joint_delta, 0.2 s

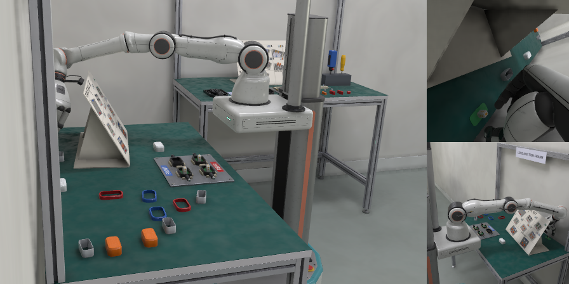R joints 17 78 27 11 93 -168, 840 -105 858, 41 0 -91, -25 96 -11, 24, tips 21 35 176, 21 98 179, 9 62 105, -14 57 94, -30 55 84. Torso joints 568. Base. Camera 858 1890 1459, -31 -90 -31, -95 31 4

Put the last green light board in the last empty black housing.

R499498504501499501501t500500500i500499500m500500500r500500500l500500500 B500500500
